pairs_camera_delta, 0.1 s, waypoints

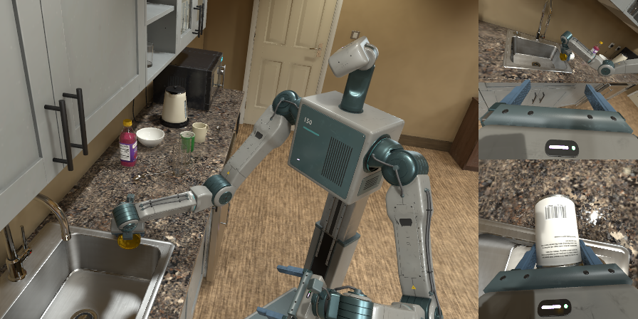R -405 274 1392, -19 44 88, 98 1 21, 76. L 83 324 936, -80 -2 60, 46 -66 59, 110. Camera 1028, 11 -86 -50

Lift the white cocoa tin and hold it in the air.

R: position x=+3 y=-19 z=-21 rotation rx=-6.2 ry=+0.6 rz=-1.0 grip=-10 | L: position x=-38 y=-1 z=+17 rotation rx=-1.0 ry=+1.7 rz=+5.4
